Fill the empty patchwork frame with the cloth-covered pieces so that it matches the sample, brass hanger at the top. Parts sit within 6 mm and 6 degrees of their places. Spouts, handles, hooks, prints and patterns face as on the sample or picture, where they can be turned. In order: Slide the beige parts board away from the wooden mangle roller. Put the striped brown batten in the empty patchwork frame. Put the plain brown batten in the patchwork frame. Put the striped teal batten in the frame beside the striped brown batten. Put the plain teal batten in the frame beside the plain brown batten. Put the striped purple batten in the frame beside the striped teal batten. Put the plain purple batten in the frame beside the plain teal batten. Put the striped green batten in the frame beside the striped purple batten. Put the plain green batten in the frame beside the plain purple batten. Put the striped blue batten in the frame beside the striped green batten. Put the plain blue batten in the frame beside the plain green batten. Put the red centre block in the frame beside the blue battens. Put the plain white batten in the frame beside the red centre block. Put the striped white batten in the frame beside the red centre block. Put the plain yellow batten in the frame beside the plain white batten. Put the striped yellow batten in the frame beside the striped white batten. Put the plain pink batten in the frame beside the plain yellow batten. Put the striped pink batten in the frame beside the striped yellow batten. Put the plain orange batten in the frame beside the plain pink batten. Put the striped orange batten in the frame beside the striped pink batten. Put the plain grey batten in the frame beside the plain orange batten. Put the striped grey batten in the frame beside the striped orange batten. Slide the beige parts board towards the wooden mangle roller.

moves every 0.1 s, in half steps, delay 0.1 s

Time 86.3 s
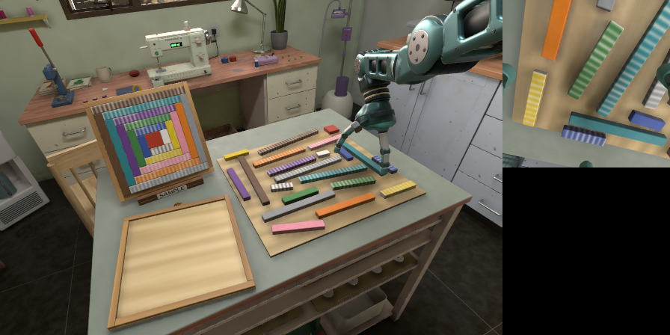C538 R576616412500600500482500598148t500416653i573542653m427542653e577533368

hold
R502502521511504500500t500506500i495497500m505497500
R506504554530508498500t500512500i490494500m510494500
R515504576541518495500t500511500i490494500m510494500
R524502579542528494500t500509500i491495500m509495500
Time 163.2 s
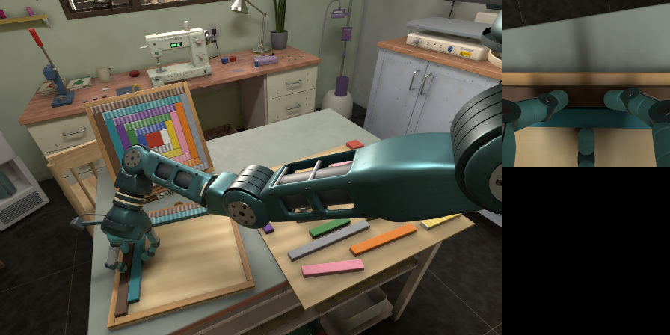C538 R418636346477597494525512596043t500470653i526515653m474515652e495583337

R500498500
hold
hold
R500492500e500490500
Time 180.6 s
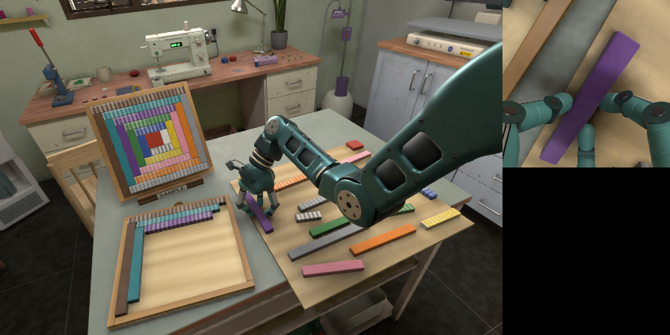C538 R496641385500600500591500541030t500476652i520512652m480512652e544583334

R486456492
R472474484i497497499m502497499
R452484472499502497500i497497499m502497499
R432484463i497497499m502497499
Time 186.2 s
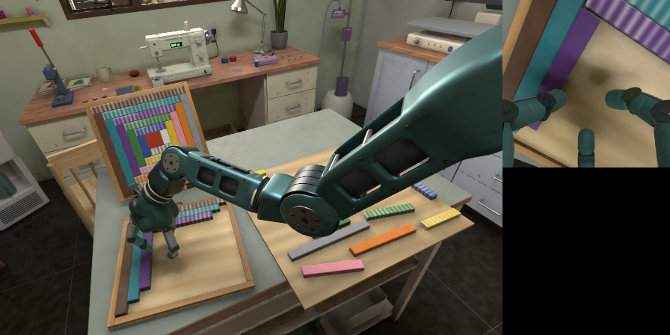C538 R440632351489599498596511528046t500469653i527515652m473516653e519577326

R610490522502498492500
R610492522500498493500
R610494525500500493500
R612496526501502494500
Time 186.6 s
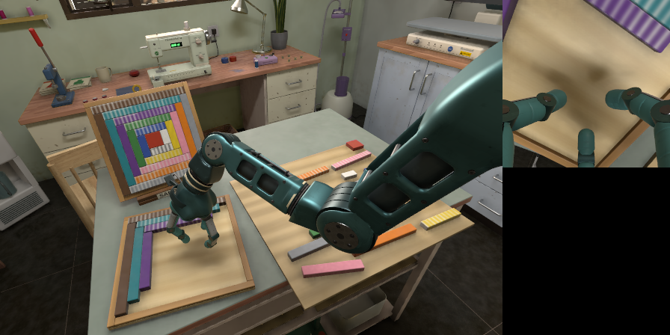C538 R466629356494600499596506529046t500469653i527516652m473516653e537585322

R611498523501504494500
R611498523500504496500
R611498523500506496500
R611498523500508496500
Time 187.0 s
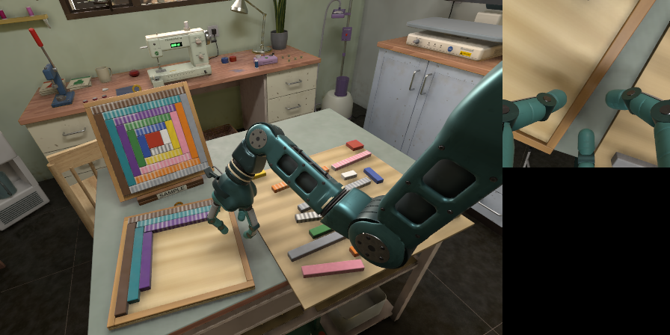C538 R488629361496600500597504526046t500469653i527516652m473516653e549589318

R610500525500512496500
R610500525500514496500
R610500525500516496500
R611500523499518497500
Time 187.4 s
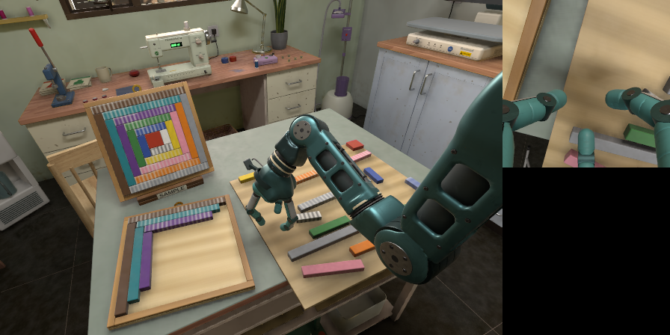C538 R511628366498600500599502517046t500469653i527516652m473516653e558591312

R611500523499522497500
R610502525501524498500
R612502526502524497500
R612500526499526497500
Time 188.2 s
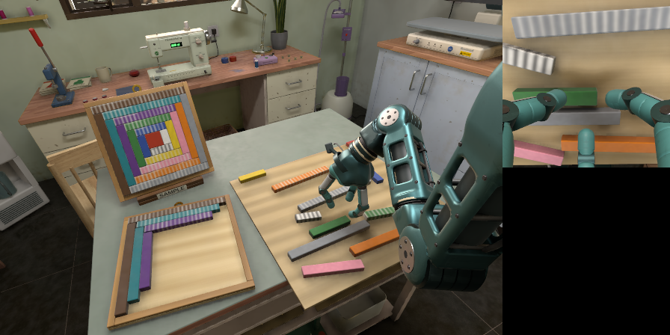C538 R557628375499600501598501482046t500469653i527516652m473516653e563591310

R604500524499524497500
R593500524501520498500
R571500518501514498500
R549500512499510497500
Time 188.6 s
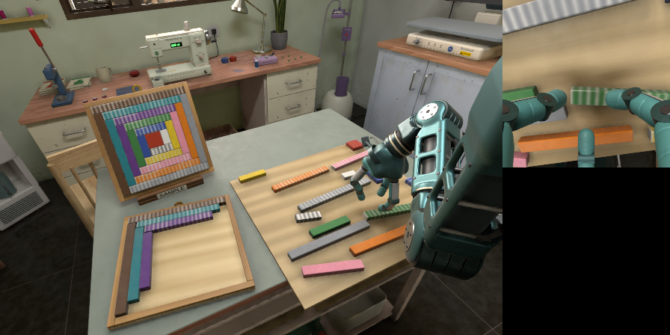C538 R575628379499600501595501468046t500469653i527516652m473516653e567590315

R525500505
R508500502
hold
hold
hold
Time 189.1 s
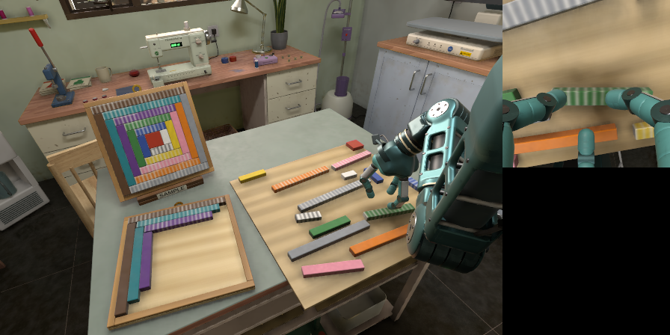C538 R579628380500600500594500466046t500469653i527516652m473516653e568590317

R501524498
R501546498501498503500
R501556498
R500548500
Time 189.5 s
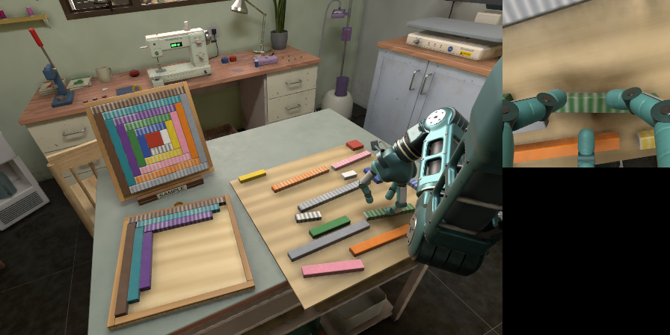C538 R579636380499600500594501467046t500469653i527516652m473516653e568590315

R500536500
R500524500
hold
hold
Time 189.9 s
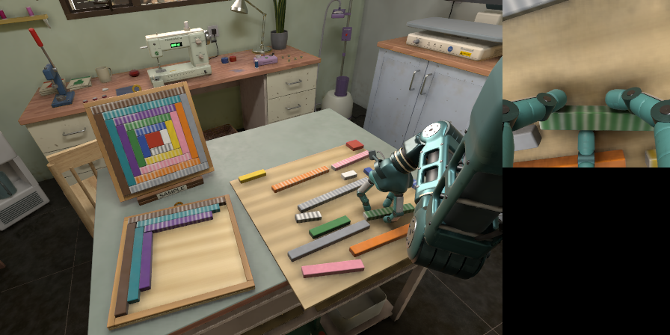C538 R579641380499600500594501467045t500469653i527515652m473516652e567590315

Rt500503500i498499500m502499500
Rt500509500i493496500m507496500
Rt500504500i498499500m502499500
Rt500504498i495497498m506497498
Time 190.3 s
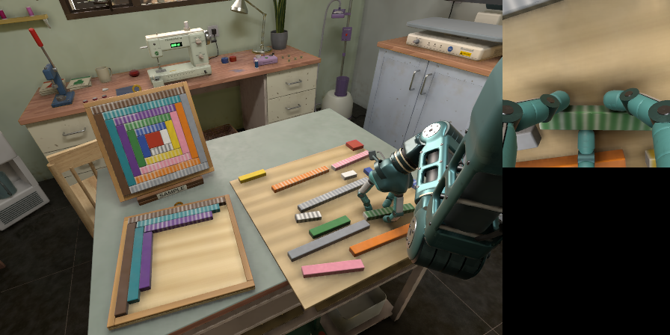C538 R579641380499600500594501467036t500475653i523513652m477513652e567590315

Rt500505498i493496498m507496498
hold
Ri495497499
hold
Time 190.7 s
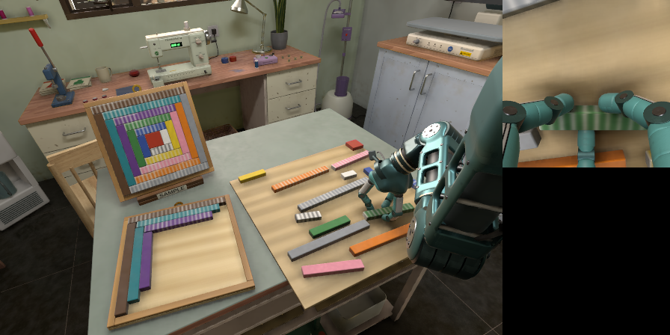C538 R579641380499600500594501467030t500477651i520512651m479512652e567590314

hold
R500474500t500502499
R498450499
R487454499m506496498
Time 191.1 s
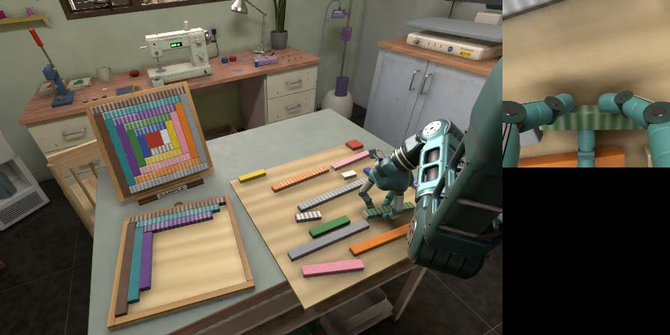C538 R579636380499600501594501467030t500477651i520511651m478512652e567590315

R467476497500496500500
R441490494498494499500
R419490492500490500500i496499499
R402490489500488500500
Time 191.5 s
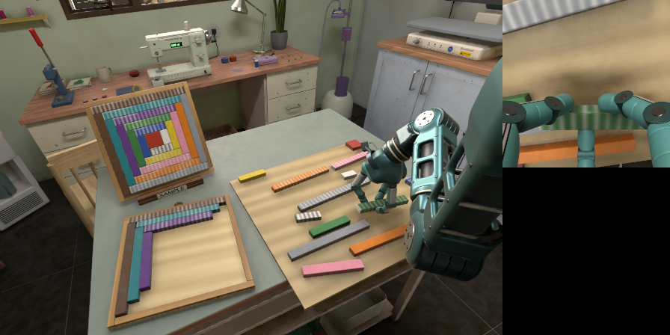C538 R570633379500600500595500469030t500477651i520512651m479512652e566590314

R393490489500486500500
R389492488500486500500
R388492490501486503500
R388494490501486503500i496499498
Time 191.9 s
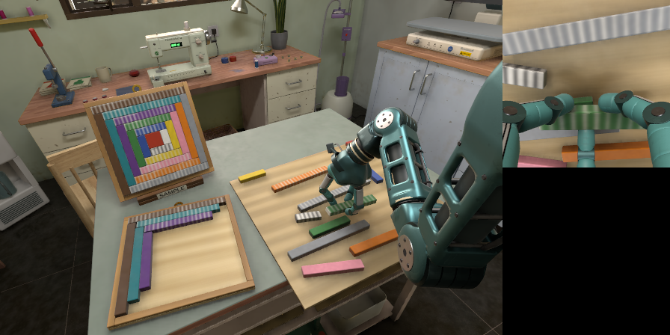C538 R549631377501600500598499479030t500477651i520512652m479512652e562591310

R388496490499486502500i496499498m506496497
R386498489499488502500i496499498
R386498489501490503500i496499499
R386498489501492503500t500502500i496499499
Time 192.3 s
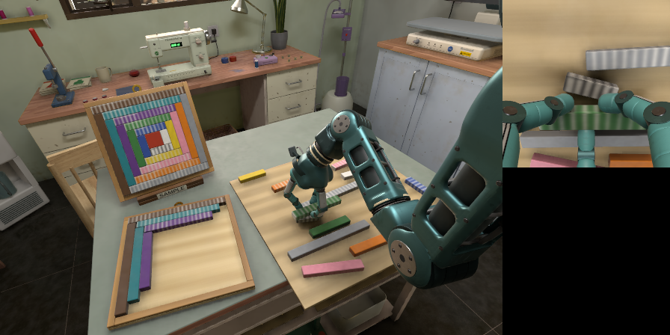C538 R523630374500600500599500489030t500477651i520512651m479512652e559591311

R386498489i496499499
R388498490500498500500i496499499
R388498490i496499499
R388498490i496499499
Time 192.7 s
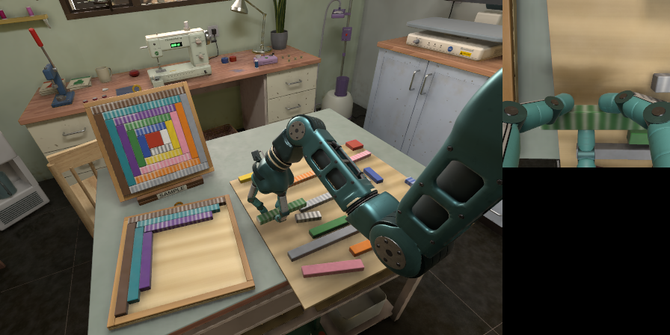C538 R500630372501600500600499491030t500477652i520512652m479512652e552589317

R388500490501502503500i496499498
R389500488501504503500i496499498
R389498488501506503500i496499499
R389498488501508503500i496499499
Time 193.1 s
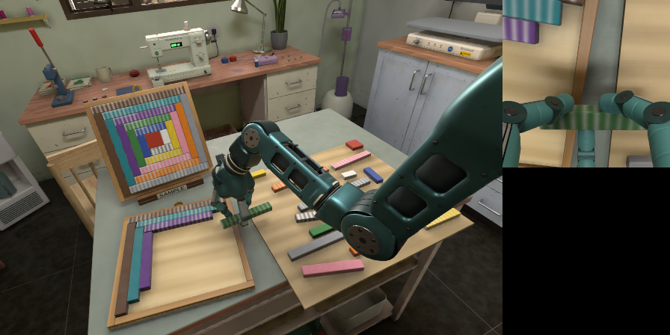C538 R477630369500600500599500489030t500477652i520512651m479512652e541586323

R386498489499510502500i496499499
R386498489500512500500i496499499
R388498490502512501500i496499499
R398500489501512503500i496499499
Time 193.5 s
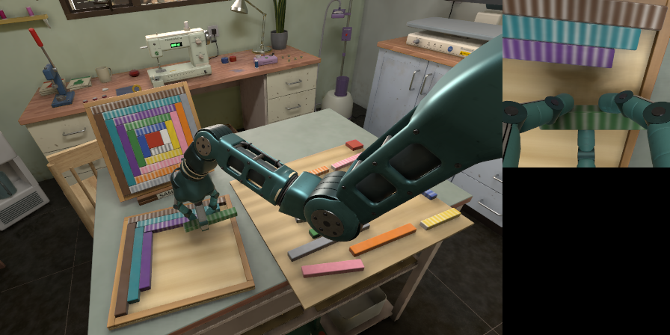C538 R454630367501600500598499481030t500477652i520512652m479512652e525579328

R411498490501512503500i496499498
R432498493501510503500i496499498
R452498495500508500500i496499499
R476500498500504500500i496499499
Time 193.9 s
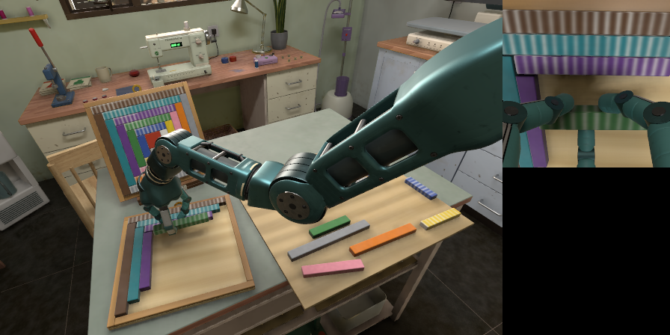C538 R440630366500600500597500475030t500477652i520512651m479512652e516573329

Ri496499499
Ri496499499
Ri496499499
R502504501i496499499
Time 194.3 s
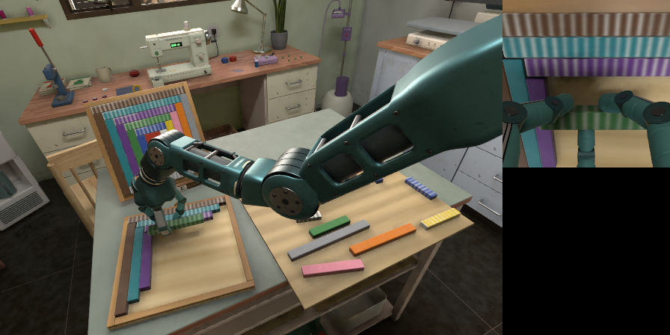C538 R438629365500600500596500473030t500477652i520512652m479512652e513571330

R501522503i496499498
R501540503i496499498
R501544503i496499498
R499538502i496499499
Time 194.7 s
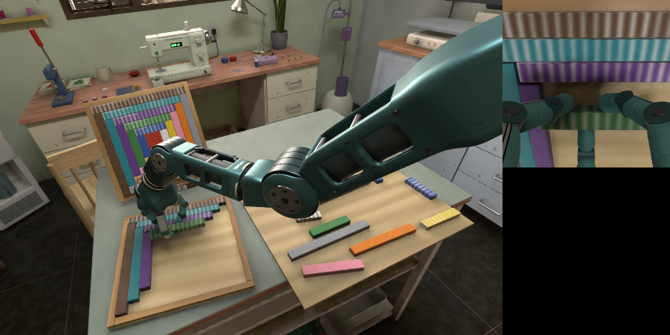C538 R438635366500600500596500473030t500477652i520512651m479512652e513571330

R499526502i496500499
R498514499i497500499m504497498
Rt500501500i499500500m501499500
Rt500499500i501500500m499500500
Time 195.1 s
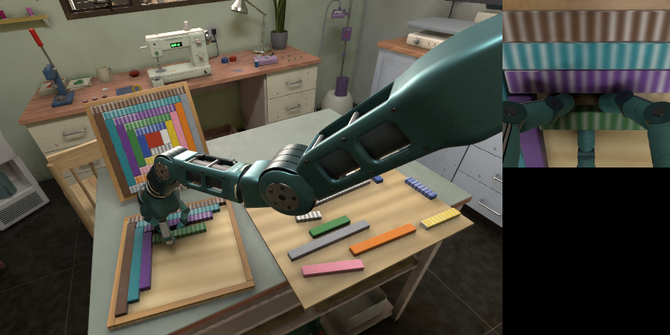C538 R437640366500600500596500473031t500477652i520512651m478512652e512570330

Rt500498500i501501500
Rt500497500i502501500m499501500
Rt500497500i502501500m498501500
Rt500497500i503501500
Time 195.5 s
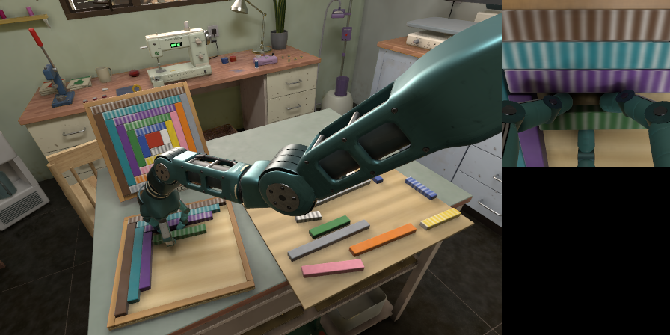C538 R437640366500600500596500473035t500474652i522513652m477513652e512570330

Rt500497500
Ri502501500
Rm499501500
R503500502502498501500t500499500i502501501
R520490505516498505500
R537482508527500509500
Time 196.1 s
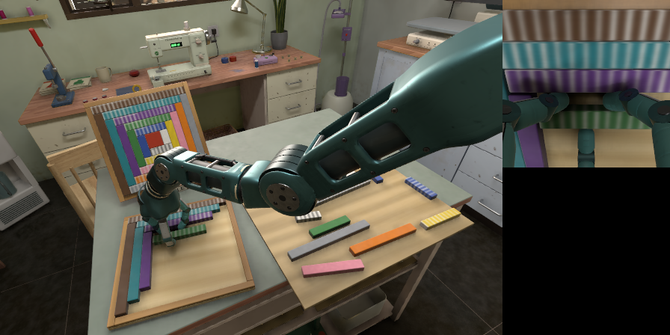C538 R438640366500600501597501474041t500471652i524514652m475514652e512570330

R531484506522500506500
R512492507512500503500
R497494510512500503500
R496498511516502505500
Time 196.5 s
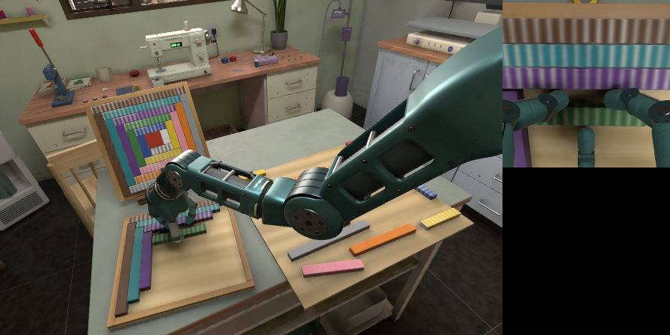C538 R443637368495599515596508475042t500471652i525515653m475515652e521578324

R495496516514500504500
R496496519506500501500
R495498520
R495500516
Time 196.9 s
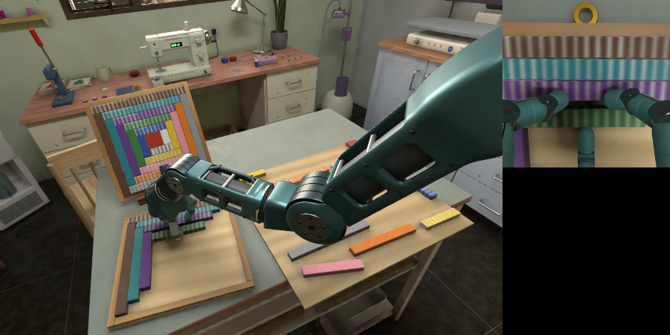C538 R442636371494597523596512475042t500471652i525515653m475515652e521578324

R497500510
hold
hold
hold
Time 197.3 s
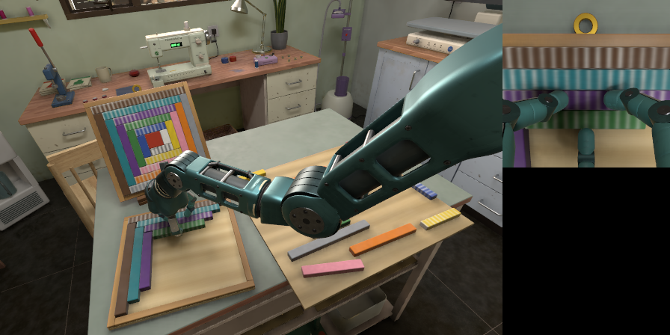C538 R441636373494597522596512475042t500471652i525515653m474515652e520577325

R501492503489500498500i499499500
R501486505481498493500t500503499i495497498m505497498
R506484513491494492500t500505499i493496498m506496498
R516490523509488489500
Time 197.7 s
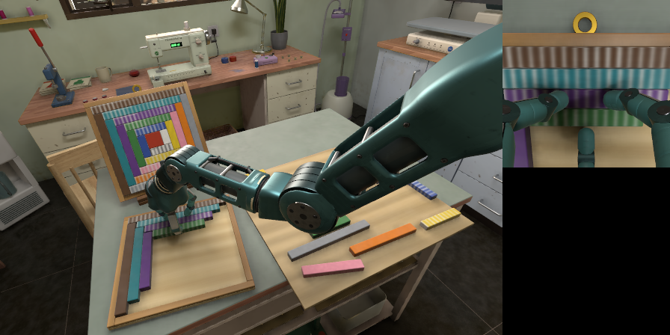C538 R441634373495599516596509475040t500471652i524514652m475514652e518575328

R531488539527478486500t500498501i502501501m498501501
R538480554539468481500t500501500i499499500m501499500
R544472563547460474500t500499501i503502502m498501502
R548466569550458469500t500502500i498499500m502499500
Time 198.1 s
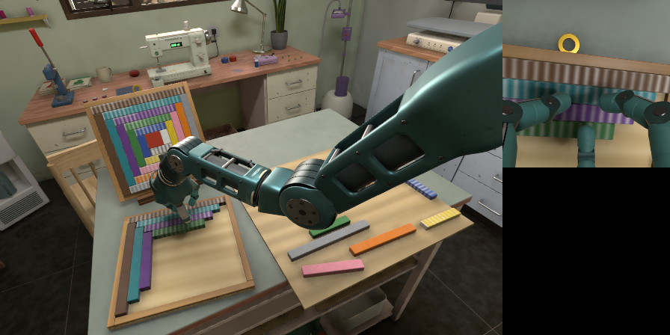C538 R447631383502594535600500493033t500474652i521512651m478512651e521577328

R548460569551456467500t500504499i496497499m504497499
R545458566551456465500t500500501i502501500m499501500
R542454559550456462500t500498501m498501501
R539450553548456461500
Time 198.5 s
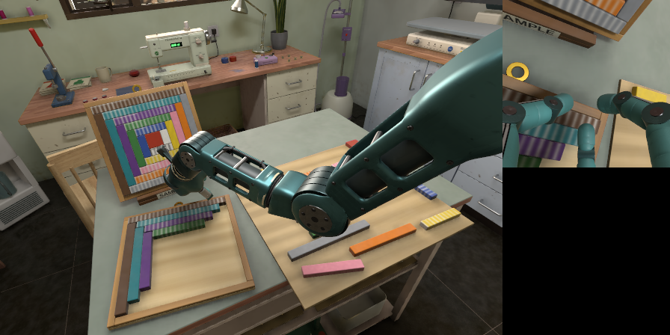C538 R456623396506577563596478517029t500476652i519511651m480511651e525579327

R536448546546456460500t500499500
R532450540546456457500
R527452534545456454500
R525454528542456452500
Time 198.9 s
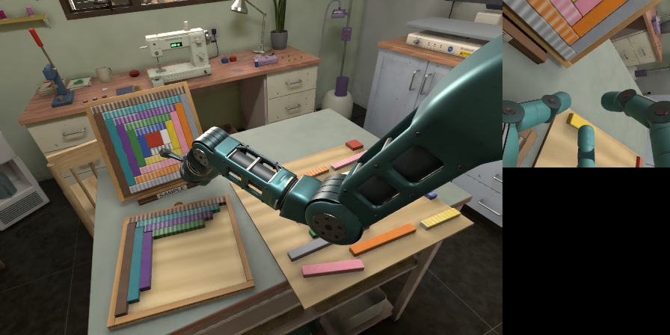C538 R463612406501551586577445532035t500474653i523513652m478513652e530582325

R523458520540456451500
R521462512536456449500
R520468505535458448500
R518472501533458447500
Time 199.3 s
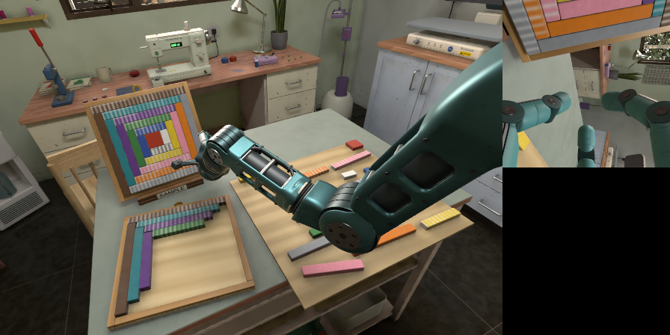C538 R468603411485528595543415531035t500474653i523513652m478513652e536585323

R516482496529458445500
R517490491526456443500
R520498486523458441500
R523506481521458440500
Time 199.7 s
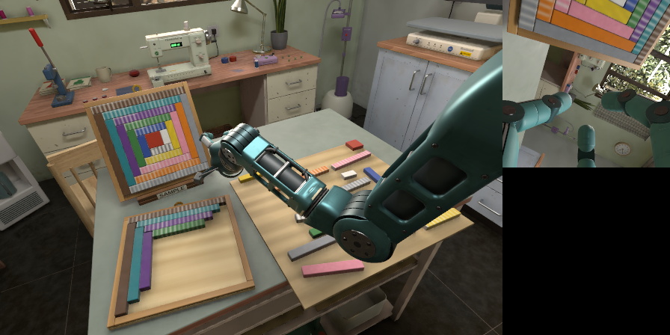C538 R471598410462517591494402516035t500474653i523513652m478513652e542587319

R526514476519458439500
R531520474515458439500
R536528470511458437500
R540532468507458437500
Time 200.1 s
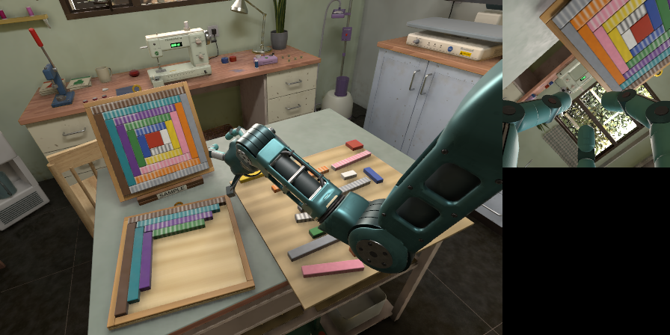C538 R476601406447525581456410499035t500474653i523513652m478513652e547589317

R546540464504458438500
R554542462502458437500
R562546457498460436500
R568546454493460436500
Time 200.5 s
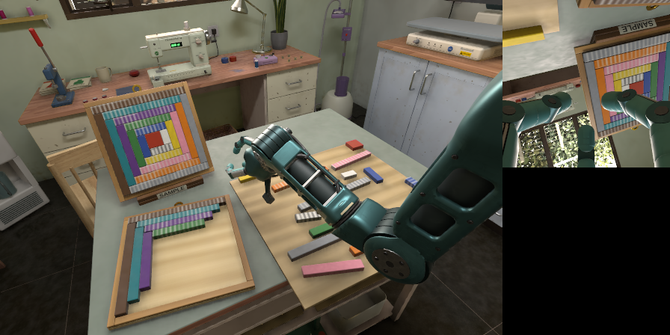C538 R487610397441551563422442475035t500474653i523513652m478513652e553590312

R575546451489460436500
R580546450486460436500
R586540448484462440500
R588536447480464442500
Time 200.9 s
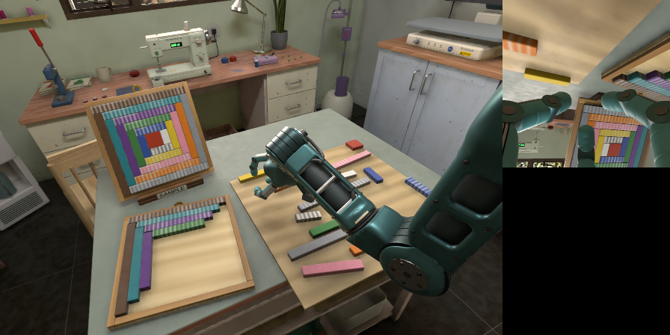C538 R503620386456579543414477454035t500474653i523513652m478513652e558591308

R589530446479466444500
R591526447476468446500
R592520445475470448500
R592514445474470450500
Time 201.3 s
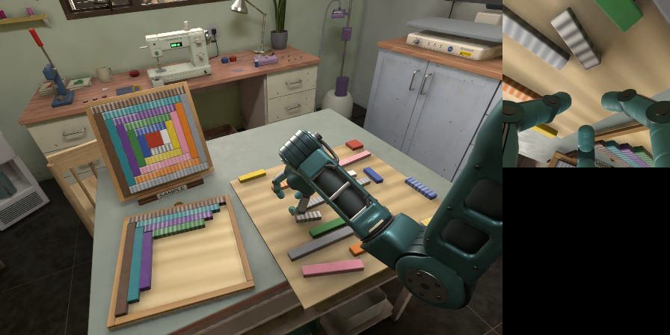C538 R522627375482596522423500437035t500474653i523513652m478513652e562591304

R585508445472472453500
R577502452472476461500
R559498462478482471500
R540498475486488480500
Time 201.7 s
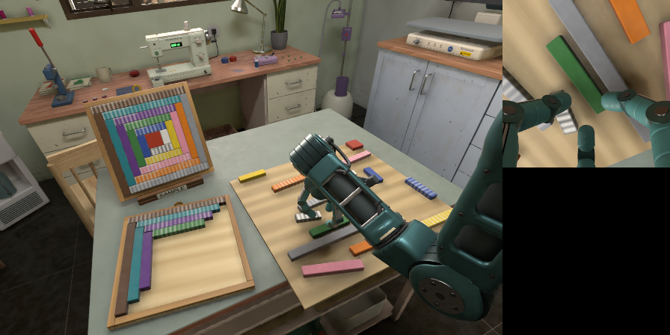C538 R538628365507600504436508424035t500474653i523513652m478513652e564591301

R519498488493494489500
hold
hold
hold
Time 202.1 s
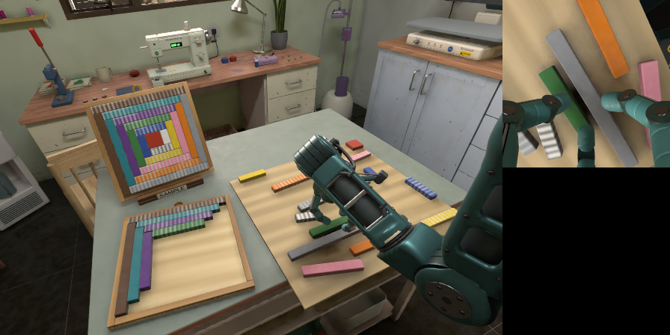C538 R544628361516599498441508420035t500474653i523513652m478513652e565591300

R498520499
R499536497
R499540497
R500534500
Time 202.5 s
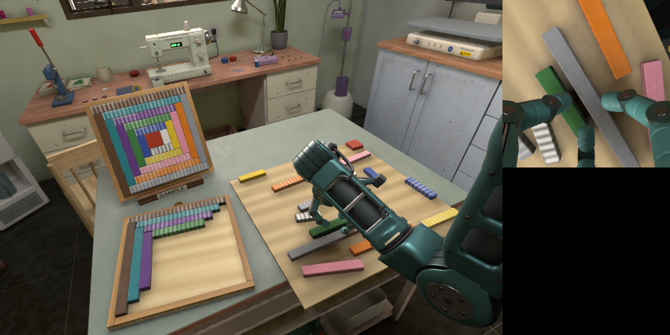C538 R544633361516599498441508420035t500474653i523513652m478513652e566591299

R499524502
R500514500
R500506500
hold
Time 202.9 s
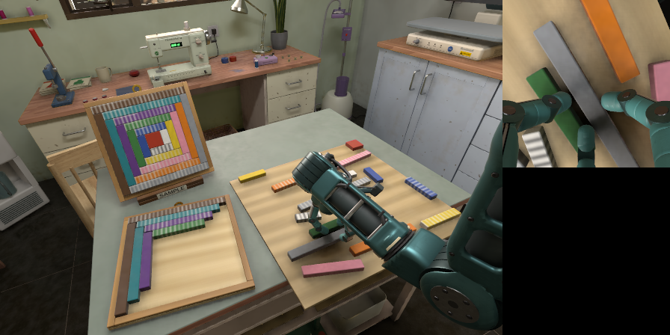C538 R544637361516599498441508420035t500474653i523513652m478513652e566591298

R501502498
R501502498m499501500
R502502497
R503500495
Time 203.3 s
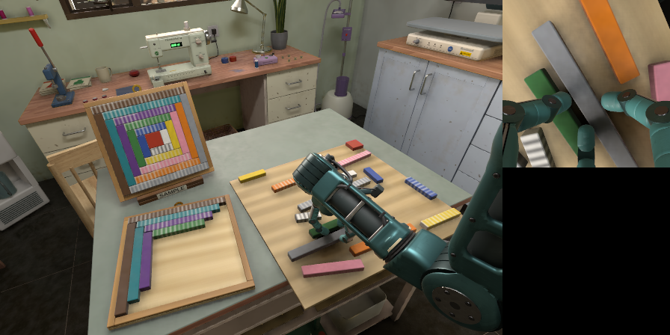C538 R544637361516599498441508420035t500474653i523513652m478513652e566591298

R503500490
R503500490
R504502493
R503498495501498503500
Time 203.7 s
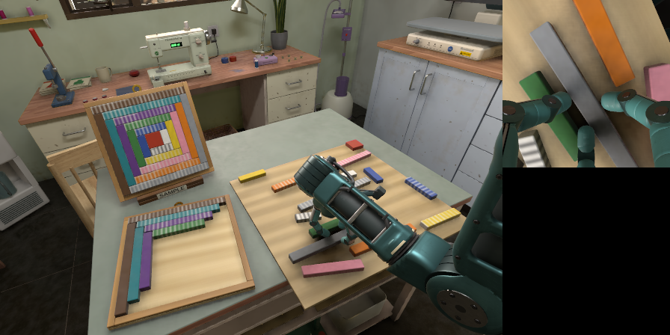C538 R544637359516599498441508420036t500474653i523513652m477513652e568591297

R502482497501498510500
R503466499502500517500
R503458499504500521500
R503460499504500521500
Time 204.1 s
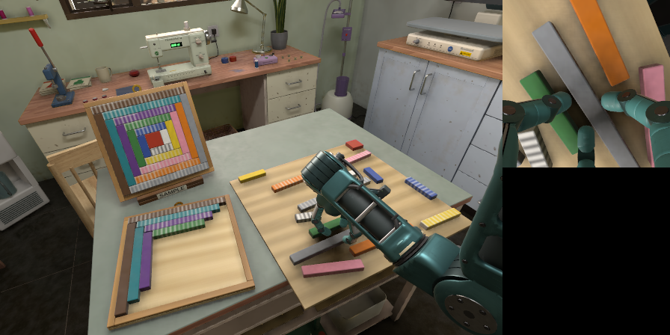C538 R545634358510599499441505420036t500474652i523513652m477513652e569590294

R501474498501500514500
R500490500
hold
R499500502
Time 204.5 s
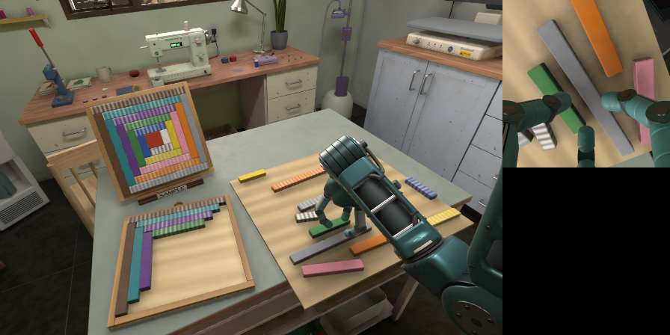C538 R545629358500600500440500420036t500474652i523513652m477513652e570590292

R498500508t500498500i501501500m499501500
R486500545
R474500580500502500500
R477500568
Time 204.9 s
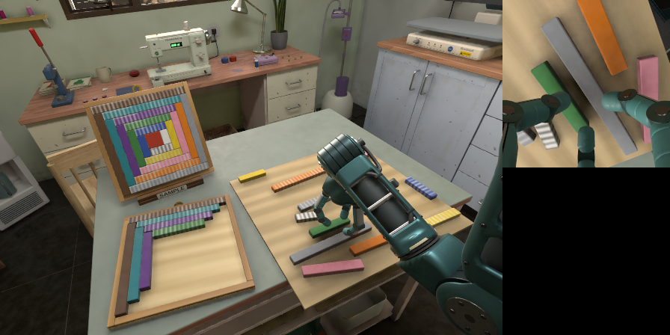C538 R543629364500600500440500420038t500472653i524514652m476514652e565591299

R490500529
R499500502
hold
hold
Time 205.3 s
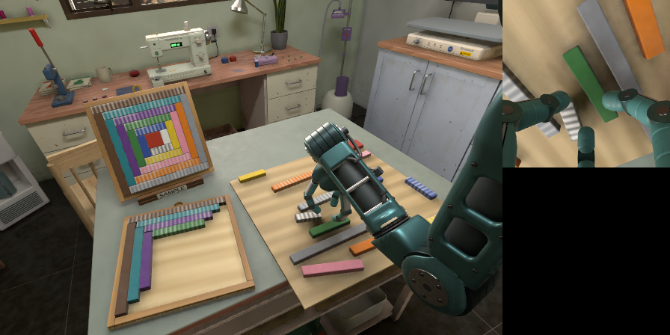C538 R541629370500600499440500420039t500472653i524514652m476514652e562591302

hold
R499524502
R499546502501500498500
R500554500
